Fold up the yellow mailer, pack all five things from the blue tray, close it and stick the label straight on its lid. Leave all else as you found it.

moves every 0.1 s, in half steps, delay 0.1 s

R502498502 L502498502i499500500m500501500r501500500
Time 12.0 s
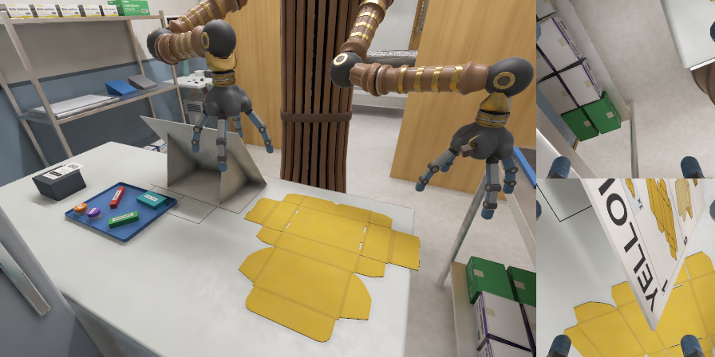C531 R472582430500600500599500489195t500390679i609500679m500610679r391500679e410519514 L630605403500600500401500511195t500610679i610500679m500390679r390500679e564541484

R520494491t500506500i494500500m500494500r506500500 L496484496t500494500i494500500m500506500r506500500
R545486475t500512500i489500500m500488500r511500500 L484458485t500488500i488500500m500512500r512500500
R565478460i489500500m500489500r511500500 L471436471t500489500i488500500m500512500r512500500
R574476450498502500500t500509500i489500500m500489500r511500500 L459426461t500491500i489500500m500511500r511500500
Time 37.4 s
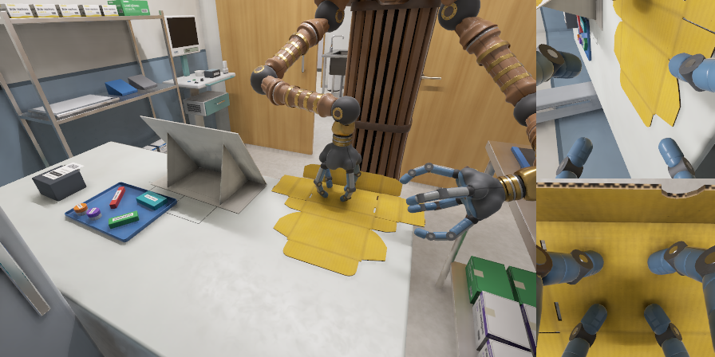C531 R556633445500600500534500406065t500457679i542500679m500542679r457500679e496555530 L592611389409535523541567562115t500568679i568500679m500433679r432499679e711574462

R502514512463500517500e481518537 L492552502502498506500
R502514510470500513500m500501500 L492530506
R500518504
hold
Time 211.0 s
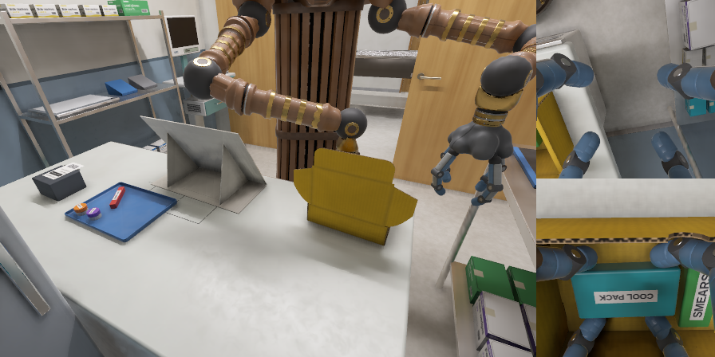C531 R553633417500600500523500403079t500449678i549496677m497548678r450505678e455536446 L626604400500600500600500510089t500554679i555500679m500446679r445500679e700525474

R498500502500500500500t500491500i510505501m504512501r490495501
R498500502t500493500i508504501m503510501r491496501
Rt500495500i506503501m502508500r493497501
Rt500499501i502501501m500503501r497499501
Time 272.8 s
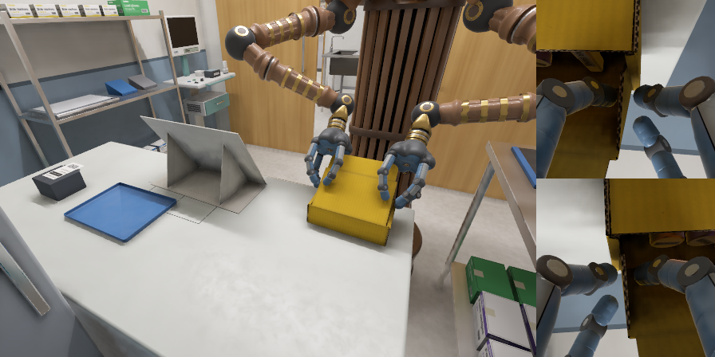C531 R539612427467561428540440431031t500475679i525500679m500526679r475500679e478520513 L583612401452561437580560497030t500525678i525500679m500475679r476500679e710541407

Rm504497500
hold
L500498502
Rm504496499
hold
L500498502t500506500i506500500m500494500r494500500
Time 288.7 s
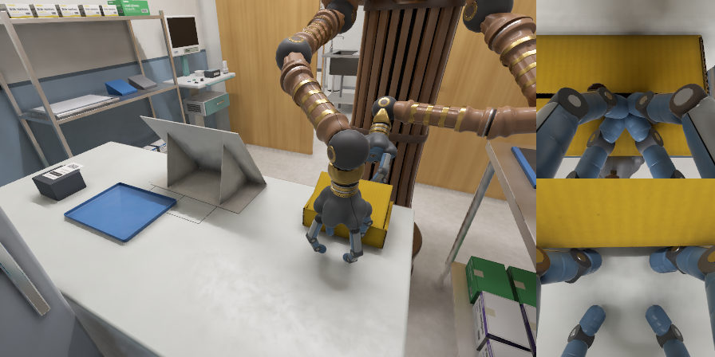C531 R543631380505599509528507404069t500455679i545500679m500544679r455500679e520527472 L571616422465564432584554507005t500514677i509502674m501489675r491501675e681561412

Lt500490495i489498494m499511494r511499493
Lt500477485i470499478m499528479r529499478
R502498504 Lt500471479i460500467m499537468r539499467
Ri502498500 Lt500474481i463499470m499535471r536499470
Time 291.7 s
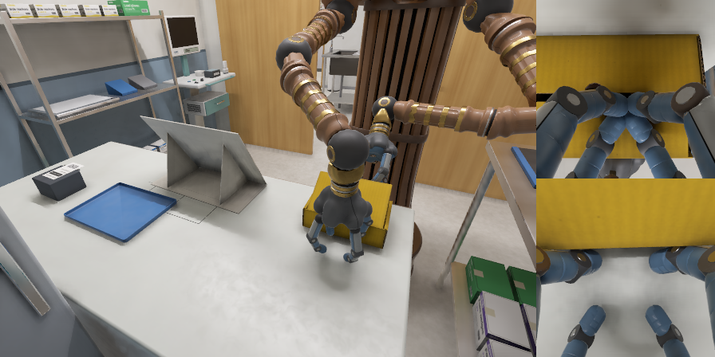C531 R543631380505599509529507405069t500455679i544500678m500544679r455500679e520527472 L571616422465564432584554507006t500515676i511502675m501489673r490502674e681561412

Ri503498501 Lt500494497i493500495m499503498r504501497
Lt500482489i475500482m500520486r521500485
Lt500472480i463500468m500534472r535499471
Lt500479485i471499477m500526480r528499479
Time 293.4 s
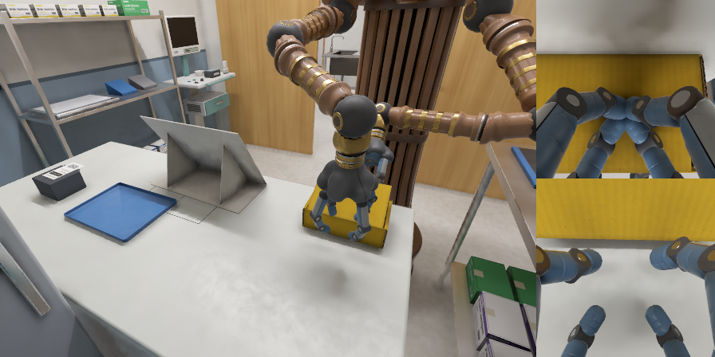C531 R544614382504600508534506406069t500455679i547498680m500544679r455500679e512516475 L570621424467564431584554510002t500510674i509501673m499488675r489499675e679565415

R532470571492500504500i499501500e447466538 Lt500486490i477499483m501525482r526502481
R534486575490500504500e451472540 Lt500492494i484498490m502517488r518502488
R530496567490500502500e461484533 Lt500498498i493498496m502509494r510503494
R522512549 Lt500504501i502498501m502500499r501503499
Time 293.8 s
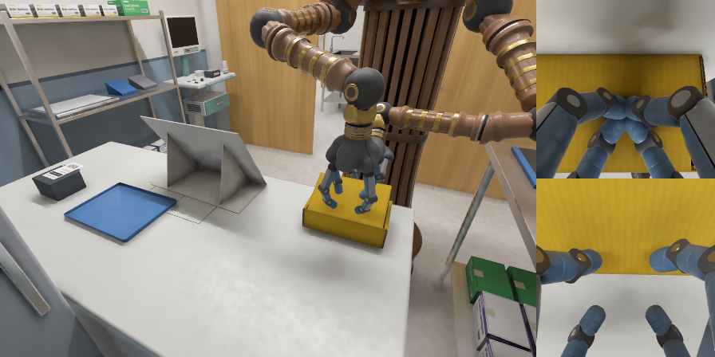C531 R550606395501600503534502406069t500455679i545500679m500544679r455500679e500508483 L570621424466564431584554510002t500510674i509501674m499489675r489499675e680565415

R513524530500500500500 L500506500t500506502i506497503m502496501r497503501
R506522514 L502504506
R506516510500500500500 L506502514t500501501i502498502m503499501r500503501
R504512508498500500500 L509498520t500487493i482499489m503517490r517504489
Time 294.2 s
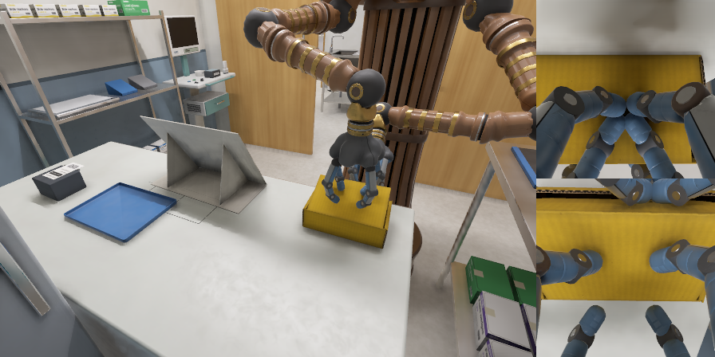C531 R554609404500600499534499406068t500456679i545500679m500544679r455500679e497509486 L570621424467564431584554510009t500515676i513499675m499487675r488499675e680565415

R504510508 L511494524t500476484i466500474m503532476r532504475
R504516508496500502500 L515488534t500474481i463500469m502537469r536503468e494506500
R504524510492500504500t500498501e500508500 L521476545t500481486i469498475m502531474r531502474e490506502
R504532512490500504500e498510502 L524468549t500485491i474498481m502526480r526502480e490508504
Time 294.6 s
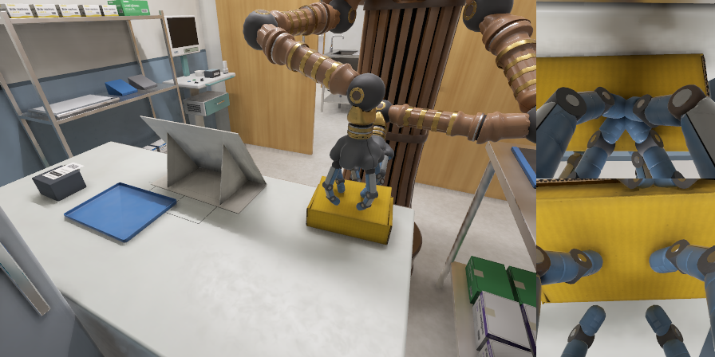C531 R555611405499600498534499406068t500456678i545500679m500544679r455500679e496510487 L572621428467564431584554510002t500510673i510500675m499488675r489500675e679566416

R504532512490500504500e498514504 L523468547t500480485i466499472m502535470r534502471e490508506
R504526510e498516504 L515478536t500481487i468500474m502534472r533502473e492506506
R502514504496500500500 L506492516t500480486i467501474m501534473r533501473e494502502
R500508502 Li467501473m501534472r534501472
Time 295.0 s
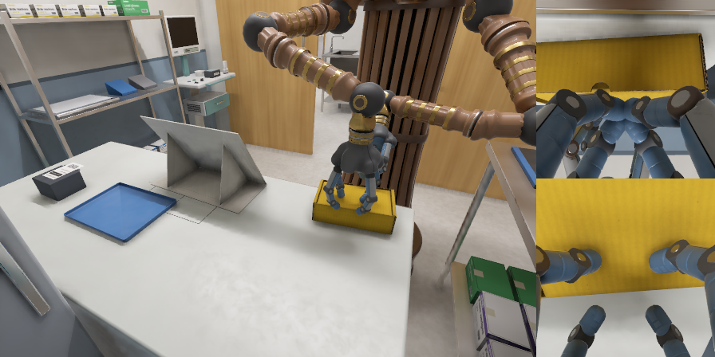C531 R556617407496600493534494406070t500455679i544500678m500544679r455500679e496511488 L577615438466564431583554510000t500509673i509499674m499489674r491499674e677568417

Rt500499500 Lt500479485i466501472m501535471r535501471
Li465501471
Ri502499500
Ri502500501 Lt500478484m500536471r536501471
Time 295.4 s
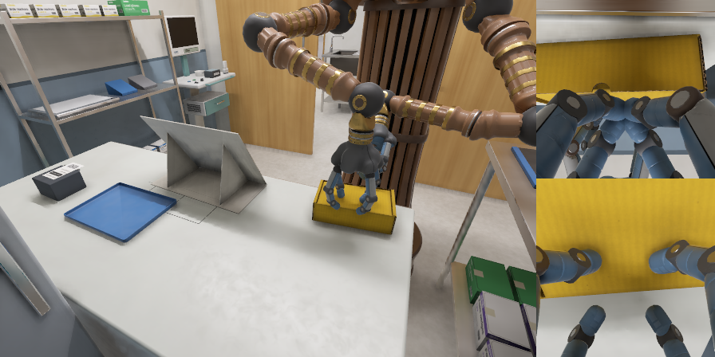C531 R556617407496600493534494406070t500455678i544500678m500544679r455500679e496511488 L577615438467564431584554510000t500509673i509499674m499489674r491499674e677568417

Lt500480485i467501473m500534472r534501472
Ri501500501m500499500r501500500 Lt500485490i474500481m500527480r527500480
Rt500503499i495500499m500494498r506500498 Lt500491493i481500487m500520486r519500486
Rt500507498i490500497m500489497r511500497 Lt500496497i489499493m501512492r511499492
Rt500509497i488500496m500487496r513500496 Lt500502500i498499498m501503497r503499498
Rt500507498i491500497m500492497r508500497 Lt500506503i505499502m501496501r496498502
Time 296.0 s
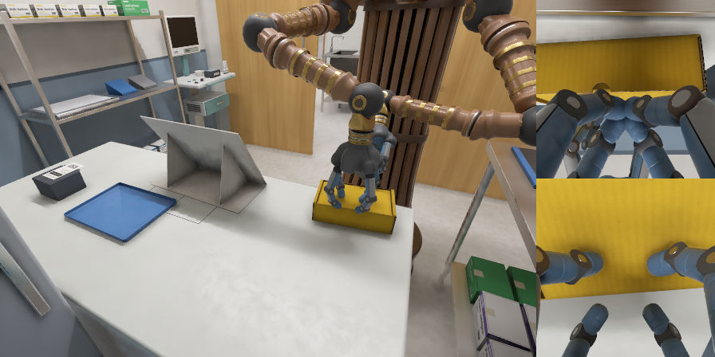C531 R556617407496600493534494406060t500458677i539500677m500538677r462500677e496512488 L577615438467564431584554510002t500510674i510499675m499488675r490499675e677568417

Rt500495503i508500503m500509503r491500503 Li504499502
Rt500491504 Lt500504502m500498501
Rt500489505 Lt500495498i492500496m500509496r508500496
Rt500489503i507500502 Lt500482489i475500483m500526483r525501483
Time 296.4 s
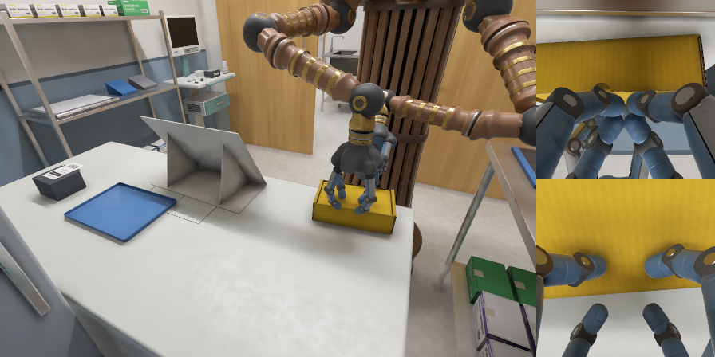C531 R556617407496600492534494406061t500461677i539500677m500542678r458500678e496511488 L577615438467564431584554510011t500516677i514498677m500485676r487498677e677568417

Rt500489503i507500502 Lt500473481i462500469m500538469r538500469
Rt500489503i507500502 Lt500479485i468500474m500532474r532500474
Rt500490503i507500502 Lt500485490i477500482m499524482r523500482
Rt500490503i507500502 Lt500491494i485500489m499516489r515500489
Lt500497498i493501495m499508495r507501495
Ri506500502 Lt500503501i501501500m500499500r499501500
Rt500491503i506500502 Lt500506502i505501502m500495502r495501502
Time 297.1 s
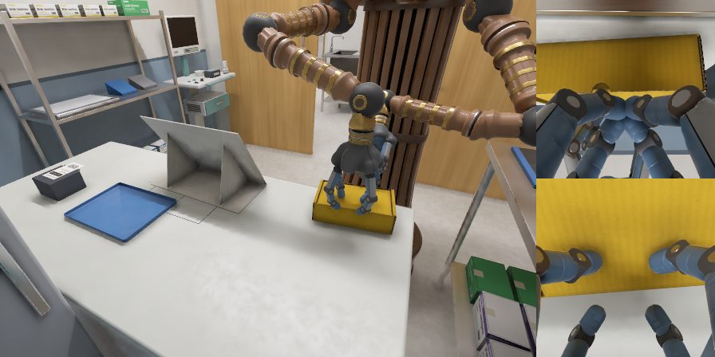C531 R556617407496600492534494406069t500456678i544500678m500544679r455500679e496511488 L577615438467564431584554510003t500511675i509500674m500489675r491500675e677568417

Li505501502r495501502
Ri506500502
Lt500488494i484500490m500516490r516500490
Lt500476485i468500476m500532477r532500476
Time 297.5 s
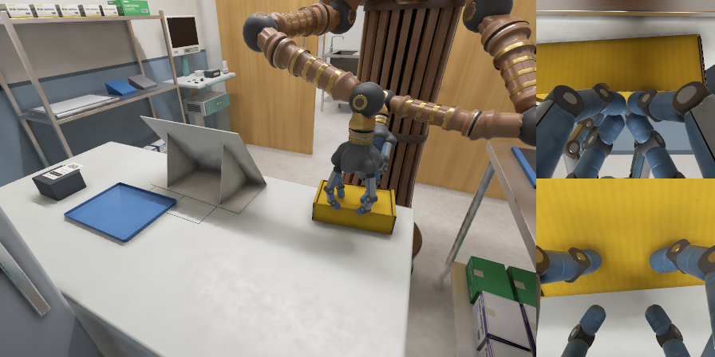C531 R556617407496600492534494406070t500455679i545500679m500544679r455500679e496511488 L577615438467564431584554510013t500517677i514501676m500484676r486501677e677568417

Ri505500502 Lt500473481i463500469m500537470r537500469
Lt500480486i472500478m500528478r528500477
Lt500487491i480499486m500520486r520499486
Lt500492495i488499492m499512492r513499492
Rt500493502 Lt500498499i496499498m499504498r504499498
Lt500504501i504500502m499496502r496500502
Lt500505502i506500503m500495503r494500503
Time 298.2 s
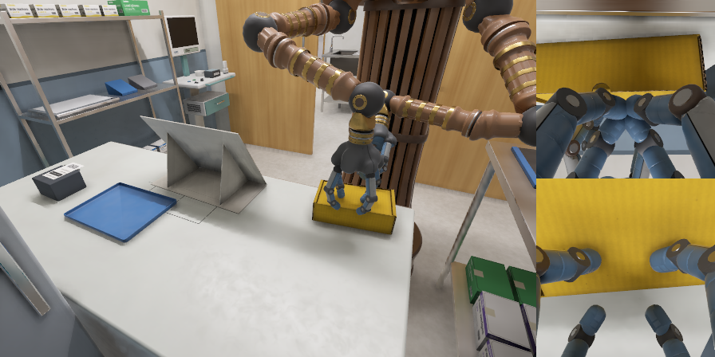C531 R556617407496600492534494406070t500454679i545500679m500544679r455500679e496511488 L577615438467564431584554510004t500512675i509500674m500489674r491500674e677568417

hold
Lt500500501i500500501m500500501r500500501
Rt500494502i504500502 Lt500487493i481500489m500519489r519500488
Lt500475484i466500475m500534475r534500474
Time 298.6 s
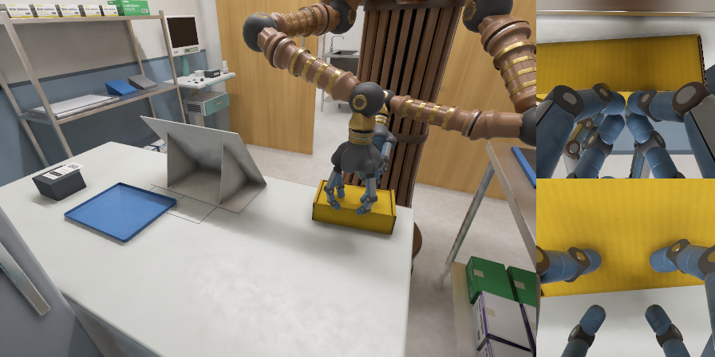C531 R556617407497600492534494406070t500454679i545500679m500544679r455500679e496511488 L577615438467564431584554510011t500516677i514500676m500485676r486500677e677568417

Lt500474481i465500470m500535470r536500469
Lt500482487i474500479m500526479r526500479
Rt500495501 Lt500488492i482500487m501518487r518500487
Lt500494496i490501493m501510493r510501493
Lt500500499i498501499m501502499r502501499
Lt500505502i506502503m500494503r494501503
Rt500496501
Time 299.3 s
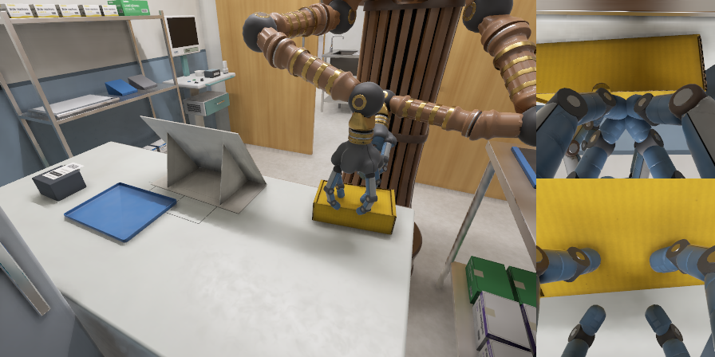C531 R556617407497600492534494406071t500454679i545500679m500544679r455500679e495511488 L577615438467564431584554510004t500513675i509501674m500489674r490501674e677568417

Ri504500501 Lr496500502
Rt500497501 Lt500493497i491500495m500509495r509500495
Lt500481488i474499481m500527481r527499481
Rt500497501 Lt500472480i462499468m500539468r538499468
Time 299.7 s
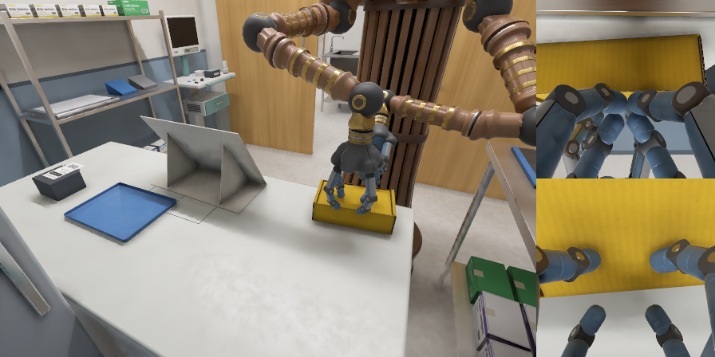C531 R556617407497600492534494406070t500454679i545500679m500544679r455500679e495511488 L577615438467564431584554510011t500516676i513502676m500485676r487501676e677568417

Rt500498501 Lt500478485i470500476m500530477r530499476
Lt500485490i478499484m500521484r522499484
Lt500491494i486499491m501514491r514499491
Rt500498501 Lt500497498i494499497m501506497r506498497
Ri504499502 Lt500503501i502499501m501497501r497498501
Rt500499501 Lt500505502i506499503m501494503r494498503
hold
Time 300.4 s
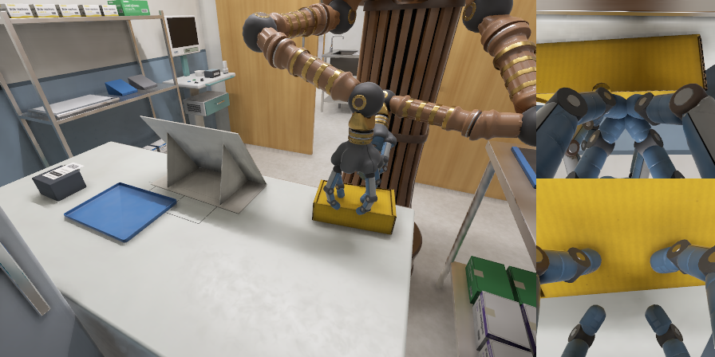C531 R556617407497600492534494406070t500454679i545501679m500544679r455500679e496511488 L577615438467564431584554510006t500513675i510501675m500488675r490500675e677568417

Ri504498502 Lt500502501
Lt500490495i487500492m500513492r513500492
Lt500478487i470500479m500530479r530500479
Ri504498501 Lt500472481i462500468m500538469r538500468
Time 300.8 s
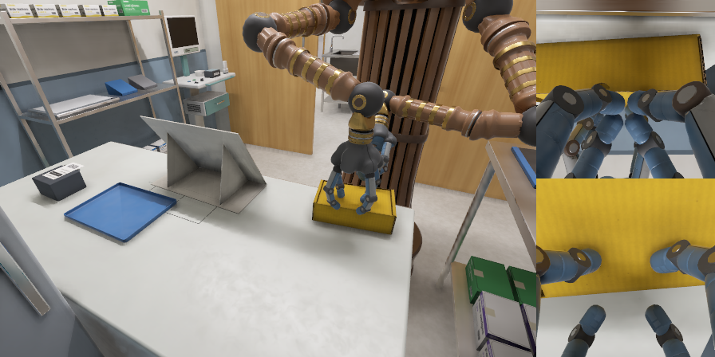C531 R556617407497600493534494406070t500455679i545501679m500544679r455500679e496511488 L577615438467564431584554510013t500517677i515500677m501484677r486499677e677568417

R494510498498504502500 Lt500480486i470500476m499530477r529500477
R488510490498510502500 Lt500487491i478500484m499522485r520501485
R482510487498512502500t500500501i503498501 Lt500493495i486501491m498514491r512501491
R480510485498512502500t500501500 Lt500498498i494501496m498506496r504502497
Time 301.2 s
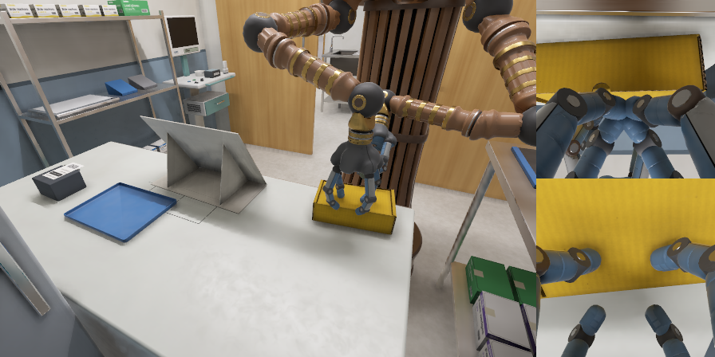C531 R556617406497600493531494405070t500454679i548498679m500544679r455500679e496512488 L577615438467564431584554510002t500510674i509500674m501489674r492499673e677568417

R477510483496514502500i498503501 Lt500504502i503501502m498497502r496502502
R477510483496514504500i496504501 Lt500505502i506500503m498494503r494501503
R484510489496510504500i495505501 Lr495501503
Ri494505501e506498494 Lt500499499i499500499m499501499r501500499
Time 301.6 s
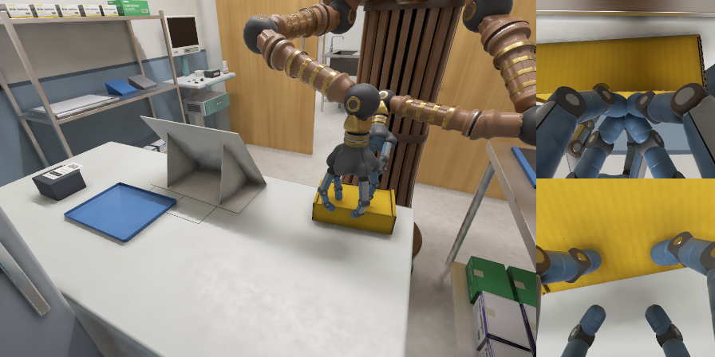C531 R552617403497600494522494403070t500455679i550495679m500544679r455500679e496513488 L577615438467564431584554510009t500515676i512501676m500486675r488501675e677568417

Ri495506500 Lt500486492i480500487m500520487r520500487
Rt500501499i494507500 Lt500475483i465499473m500535473r535500473
Ri495507500 Lt500476483i467500473m500533474r533500473
Ri495507500 Lt500483489i476500482m500524483r524499482
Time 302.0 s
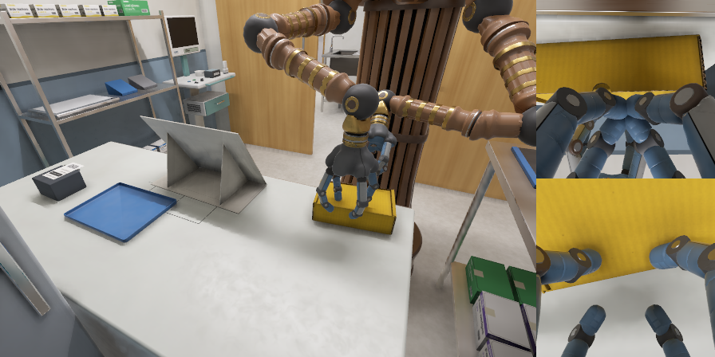C531 R552617403497600493520494402069t500455679i547498679m500544679r455500679e496512487 L577615438467564431584554510003t500512674i509501673m500490673r491501673e677568417

Ri495507500 Lt500490493i484499489m501516489r516499489
Lt500495497i492499495m501508495r508499495
Lt500501500i501498500m501500500r500499500
Rt500500501 Lt500505502i506499503m501494503r494499503
Ri498505500 Lt500505502i506499503
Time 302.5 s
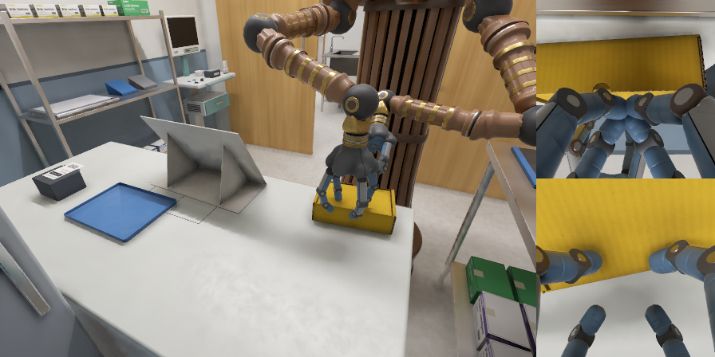C531 R552617403497600493520494402069t500456678i544500679m500544679r455500679e496512487 L577615438467564431584554510004t500513675i509501674m500489674r491501674e677568417

Rt500499501 Lm501496502
Ri500503501 Lt500492496i489500494m501511494r511499494
Ri501502501 Lt500479488i472500480m500528481r528500481
Ri502501501 Lt500472480i462500468m500538469r538500469
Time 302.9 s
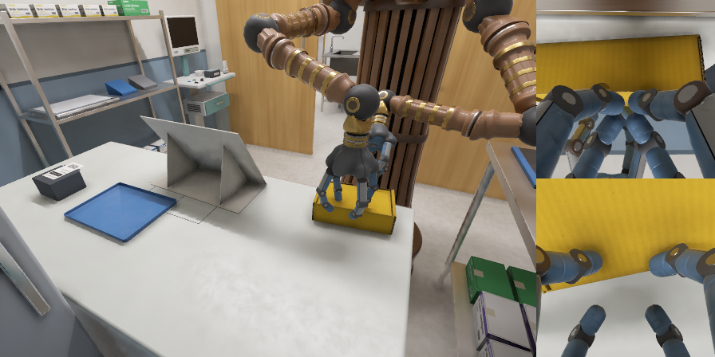C531 R551617403496600493520494402068t500456679i542502678m500544679r455500679e496512487 L577615438467564431584554510012t500516676i513500676m501485676r487500675e677568417

Ri503501501 Lt500480486i471500476m500530477r528500477
Rt500498501 Lt500487491i479500485m499522485r520501485
Ri504500501 Lt500493495i487501491m499514491r512501492
Lt500498499i495501497m499505497r504501498
Ri505500501 Lt500504502i503501502m500497502r496501502
Ri505499502 Lt500505502i506501503m500494503r494501503
Rt500498501
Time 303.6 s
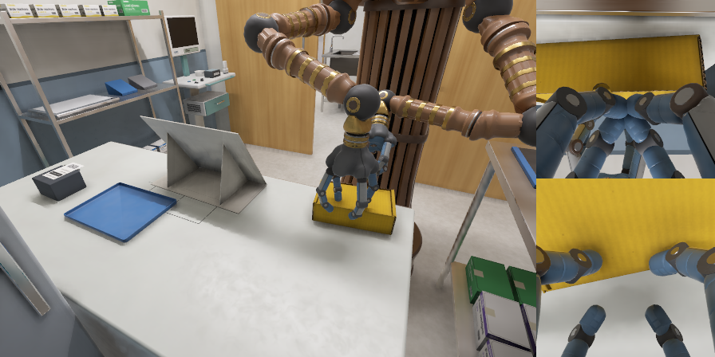C531 R551617403496600494520494402069t500456679i542502678m500544679r455500679e496512487 L577615438467564431584554510006t500514675i510501674m501488674r490501674e677568417

Ri505499502 Lt500499500i499500500m500501500r501501500
Ri506499502 Lt500485492i480499487m500520487r520500487
Rt500498501i506498502 Lt500474483i465499473m500535473r534500473
Lt500475482i466500471m500534472r534500472
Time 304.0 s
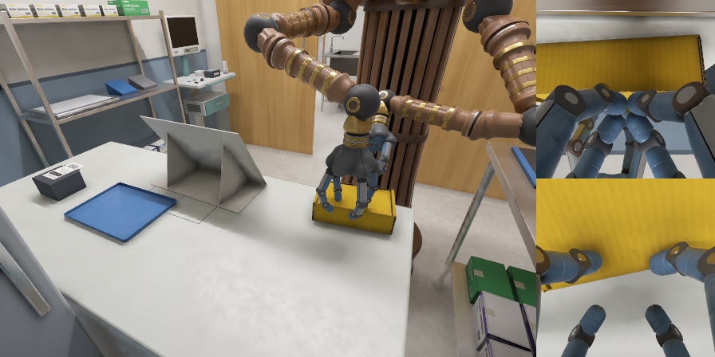C531 R551617403496600493519494402069t500456679i543501678m500544679r455500679e496512487 L577615438467564431584554510007t500514676i511501675m501488675r490501674e677568417

Ri507498502 Lt500482488i475499481m499525481r525500481
Lt500489493i483499488m499517489r517499489
Rt500498501 Lt500494496i491499494m499509494r509499494
Ri508497502 Lt500501500i499498500m499501500r500499500
Lt500505502i506498503m499494503r494499503
Lm500495503r494499503
hold
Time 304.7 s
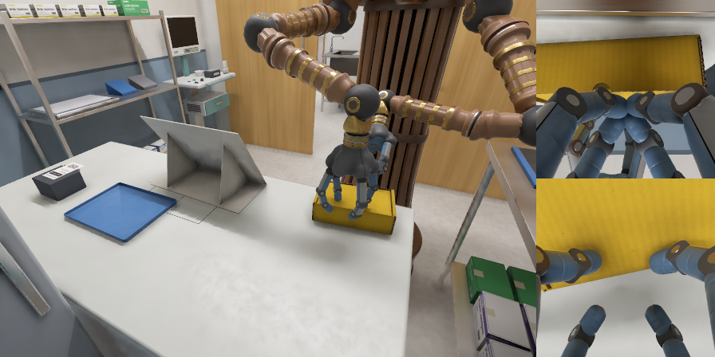C531 R551617402496600493519494402069t500455679i544501678m500544679r455500679e496512487 L577615438467564431584554510006t500514675i510501674m500488674r490501674e677568417

Rt500498501i508498503 Lt500492496i489500494m500511494r511500494
R498494502t500492501i514498502m500506500r494500500 L516492492508500498500t500492496i490500494m500511494r510500494
R498466502t500484501i521498502m500512500r489500500 L541478473520500491500t500500499i499500499m500501499r500500499
R502440502t500485500i523499500m500515500r486500500 L567464454532500485500t500511503i513500504m500489503r487500504e603456481
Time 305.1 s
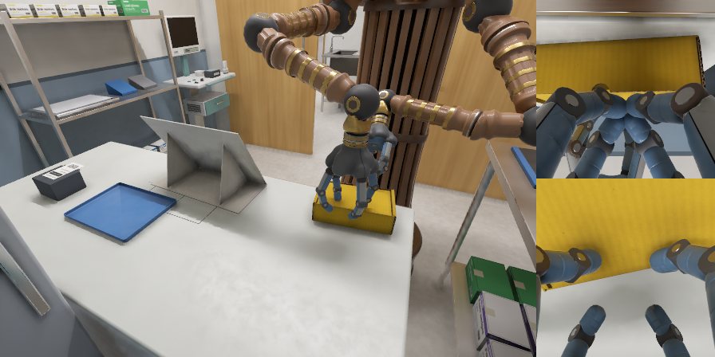C531 R551616403496600493519494402072t500453680i548499680m500545679r455500679e496511487 L579615438467566433584553511005t500513675i510500674m500488675r490500674e679568416

R502428506t500492499i507501499 L584456443539502481500t500514504i517500505m500485504r483500505
R500430516500494500500i498502499 L596452439543502479500t500510503i514500504m500488503r487500504
R499432536502488500500 L606452441545502477500i507500502
R496432558504482500500i496501499e471452533 L614454446545502477500e626440510
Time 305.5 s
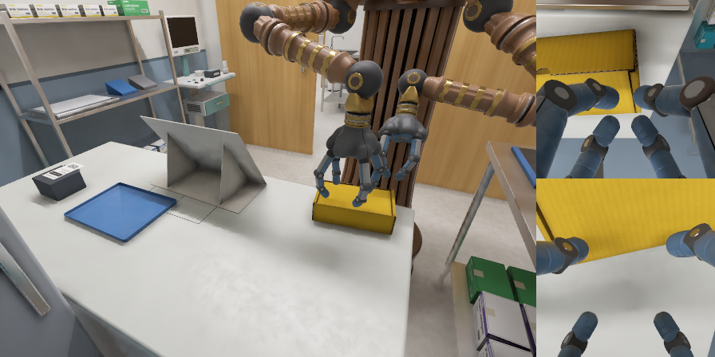C531 R551604403495600492520493402099t500439679i566499680m500559679r442500679e493504490 L593608428475583450589539521027t500524678i522500678m500478678r478500678e704558413

R493436588506472498500e460450551 L623458460541502479500e621442520
R491440608506466498500e452456566 L627464472537504481500t500499500i499500500m500501500e613448531
R492442618506464498500e452460572 L625468480533504483500r501500500e603454537
R492444618508464498500e458462571 L618472484529504483500e587448533
